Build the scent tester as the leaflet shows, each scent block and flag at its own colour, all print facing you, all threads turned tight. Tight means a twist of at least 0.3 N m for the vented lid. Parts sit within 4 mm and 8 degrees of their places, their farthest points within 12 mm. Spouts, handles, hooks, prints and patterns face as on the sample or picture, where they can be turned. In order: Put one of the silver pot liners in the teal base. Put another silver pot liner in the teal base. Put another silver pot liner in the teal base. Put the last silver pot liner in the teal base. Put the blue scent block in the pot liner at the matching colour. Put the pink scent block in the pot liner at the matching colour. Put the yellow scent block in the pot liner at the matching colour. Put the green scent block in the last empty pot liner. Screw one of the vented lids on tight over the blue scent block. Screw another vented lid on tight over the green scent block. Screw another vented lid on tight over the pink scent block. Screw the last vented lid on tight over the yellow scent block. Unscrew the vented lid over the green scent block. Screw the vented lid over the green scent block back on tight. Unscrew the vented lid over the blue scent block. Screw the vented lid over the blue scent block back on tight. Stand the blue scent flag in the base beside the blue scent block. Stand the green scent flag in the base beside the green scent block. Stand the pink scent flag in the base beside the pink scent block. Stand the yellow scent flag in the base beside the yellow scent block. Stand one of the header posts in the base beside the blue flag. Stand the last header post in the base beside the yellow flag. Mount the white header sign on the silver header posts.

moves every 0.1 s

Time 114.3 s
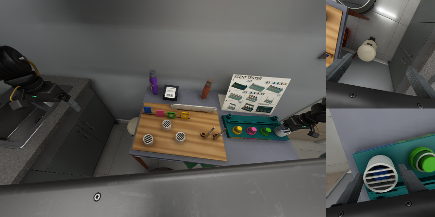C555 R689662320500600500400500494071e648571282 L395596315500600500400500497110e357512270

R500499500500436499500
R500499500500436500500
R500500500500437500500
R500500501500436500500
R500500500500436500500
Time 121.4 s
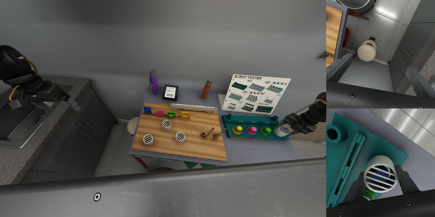C555 R689662320500600500558500419057e649565281 L395596315500600500400500497110e357512270

R500502500500556500500
R500502500500563500500
R500502500500564500500
R500502500500563500500
R500502500500564500500
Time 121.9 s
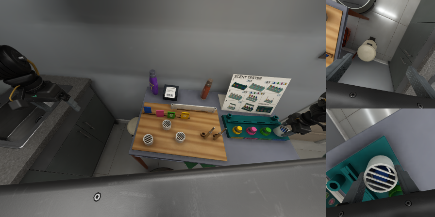C555 R689662320500600500455500411057e649569282 L395596315500600500400500497110e357512270

R500502500500564500500
R500502500500565500500
R500502500500563500500
R500502500500563500500
R500502501500564500500
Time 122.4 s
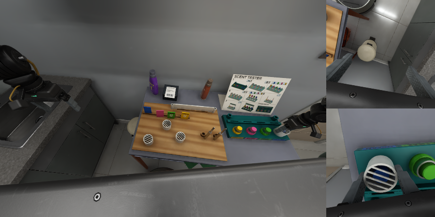C555 R689663320500600500400500502057e647572283 L395596315500600500400500497110e357512270

R500502501500565500500
R500502501500565500500
R500502500500564500500
R500503500500563500500
R500503500500564500500
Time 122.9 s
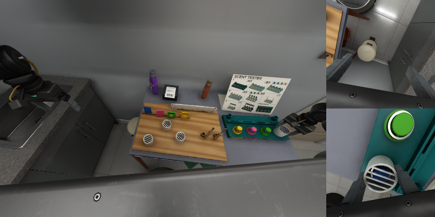C555 R689663320500600500459500591057e646574284 L395596315500600500400500497110e357512270

R500503500500564500500
R500503500500551500500
R500503500501527500500
hold
hold
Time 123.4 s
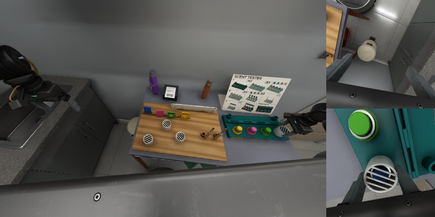C555 R689663320500600500515500599057e646575283 L395596315500600500400500497110e357512270

hold
R500502500500500500514
hold
hold
hold
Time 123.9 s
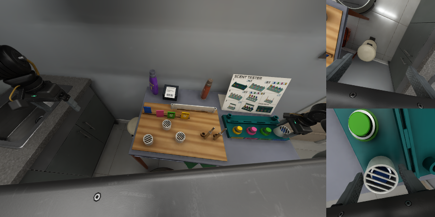C555 R689663320500600500515500599071e645575284 L395596315500600500400500497110e357512270

R501500500501495500500
R501500500501475500500
R500499500500452500500
R500499501500439500500
R500499501500437500500
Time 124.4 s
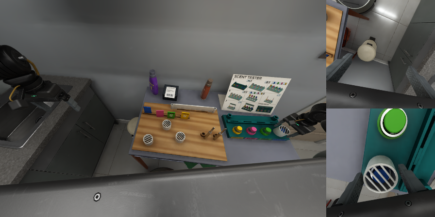C555 R689663320500600500451500587071e646575284 L395596315500600500400500497110e357512270

R500500500500436500500
R500500499500436499500e506494494
R500500500500436499500
R499500499500436500500
R499500500500437500500
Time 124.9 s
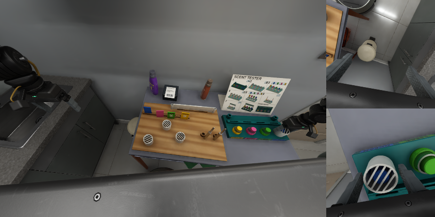C555 R689664320500600500400500494071e647573283 L395596315500600500400500497110e356512271

R500499500500436500500
R500499500500437500500
R500499500500436500500
R500500500500436499500
R500500500500436499500
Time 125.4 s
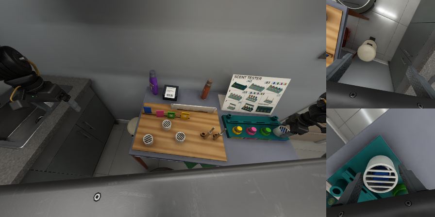C555 R689664320500600500462500407071e648570282 L395596315500600500400500497110e356512270

R500499500500437500500
R500499500500436500500
R500499500500436500500
R500500500500436500500
R500500500501437500500
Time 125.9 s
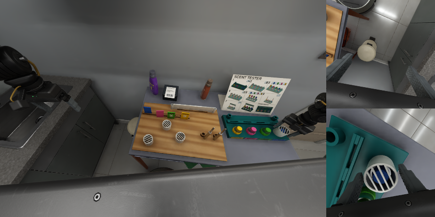C555 R689664320500600500567500426071e649567282 L395596315500600500400500497110e357512270

R500500500501441500460
R500499500500462500460
R500499501500484500460
R500500500500497500460
R500500500500500500490
R500500500500500500490
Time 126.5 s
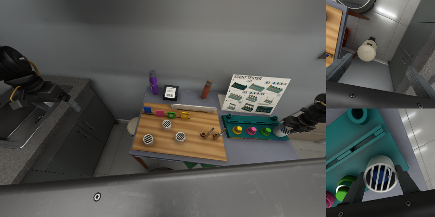C555 R689663320500600500593500463057e649565281 L395596315500600500400500497110e357512270

R500501500500504500490
R500502500500523500500
R500503500500544500500
R500503500500555500500e500504500
R500503500500558500500
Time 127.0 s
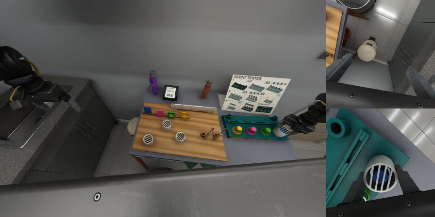C555 R689663320500600500564500424057e649566282 L395596315500600500400500497110e357512271

R500504500500558500500
R500504500500558500500
R500504500500558500500
R500504500500558500500
R500505500500557500500
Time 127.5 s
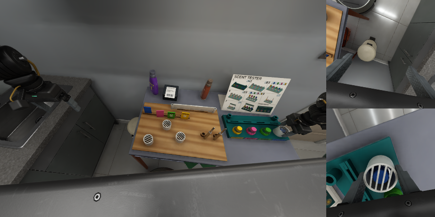C555 R689663320500600500470500405057e649569282 L395596315500600500400500497110e357512271

R500505500500558501500
R500505500500558501500
R500505500500558500500
R500506500500558501500
R500506500500559501500
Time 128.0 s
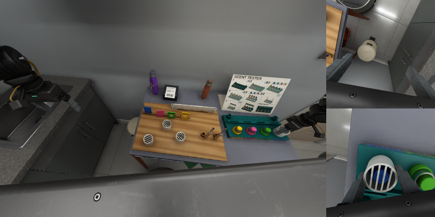C555 R690663320500600500403500474057e647572284 L395596315500600500400500497110e357512271

R500506500500558500500
R500506500500558500500
R500507500501558501500
R500507500501555500500
R500507500501535500500
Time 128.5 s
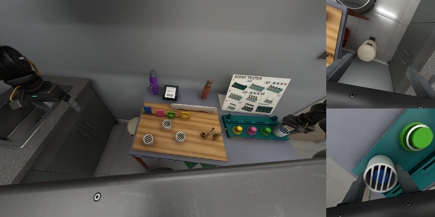C555 R690663320500600500425501566057e645574286 L395596315500600500400500497110e357512271

R500507500501516500500
hold
hold
hold
R500507500500506501513
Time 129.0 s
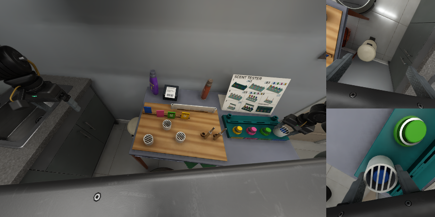C555 R690664320501600501431500572057e647575284 L395596315500600500400500497110e357512271

hold
hold
hold
R500492500
R499479500
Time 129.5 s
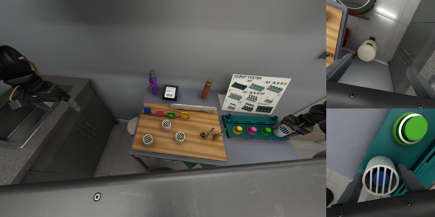C555 R689665320500600500434500576070e645575284 L395596315500600500400500497110e356512270

R498469499500500500500
R494467499499498500500
R485470502500493500503e516481476
R471474505500486500500e515478472
R456479506500479500500e513478473
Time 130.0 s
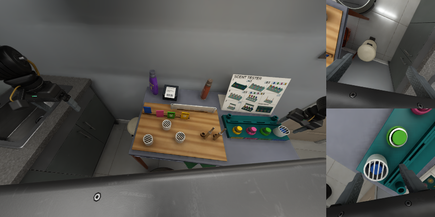C555 R683650321501600500428500569073e653566272 L395596315500600500400500497110e356512270

R446484507500475501500e508484482
R441489508500472501500e504491490
R442492510500472501500e501496500
R442495511500471501500e499497507
R442497512500471501500e497499512
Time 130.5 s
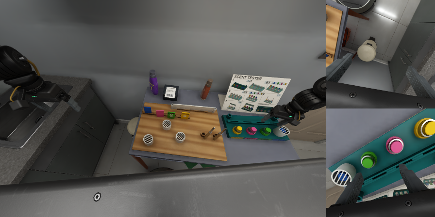C555 R655644326501600500404500529073e655561268 L395596315500600500400500497110e357512270

R441497512500471501500e494501519
R441497511500472500500e492501524
R441498511500472500500e490499528
R441499511500471501500e488498531
R442499510500472501500e486496533
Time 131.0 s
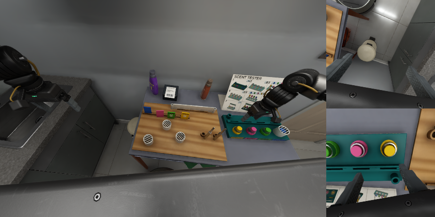C555 R626643331500600500402501479073e651561279 L395596315500600500400500497110e357512270

R442500509500472501500e483495536
R442501507500472500500e480494538
R441501506500471500500e476489541
R440502504500471500500e472486543
R441503502500472500500e468486543
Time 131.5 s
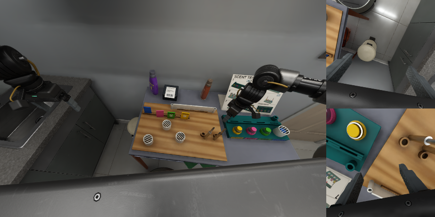C555 R596643335500600501425501434073e640556299 L395596315500600500400500497110e357512270

R441505499499472500500e465486542
R443506497499472500500e460492541
R443507493500472501500e457495538
R444509489500473501500e455497535
R445511484500473501500e452503532
